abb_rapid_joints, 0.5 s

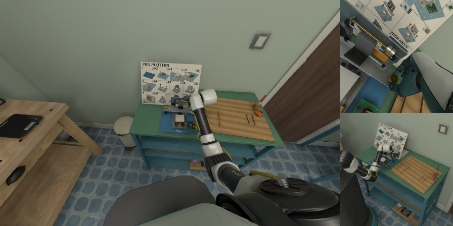R joints 23 12 94 2 -80 15, 550 -330 75, -1 0 -100, 96 -28 -1, 9, tips 15 31 125, 15 64 125, 6 45 80, -10 41 72, -21 39 64. Torso joints 358. Base. Head -15 48. Camera 82 -25 655, 62 -17 -76, -26 -97 1
MoveAbsJ [23.0,12.1,94.5,2.0,-80.5,15.3], vmax, fine, tool0;
g_MoveTo 9.0;
Set_thumb [15.4,31.0,124.5];
Set_index [15.1,64.4,124.7];
Set_middle [5.7,45.4,80.5];
Set_ring [-9.7,40.8,71.5];
Set_little [-21.5,39.4,64.3];
Set_torso [357.8];
Set_base [0.0,0.0,0.0];
Set_head [-14.9,48.0];

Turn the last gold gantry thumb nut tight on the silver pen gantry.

MoveAbsJ [23.1,12.0,94.4,2.0,-80.5,15.3], vmax, fine, tool0;
g_MoveTo 13.1;
Set_thumb [2.7,30.2,123.8];
Set_index [26.6,66.3,124.7];
Set_ring [-9.7,40.9,70.8];
Set_little [-21.4,39.4,64.4];
Set_base [0.1,-0.1,0.0];
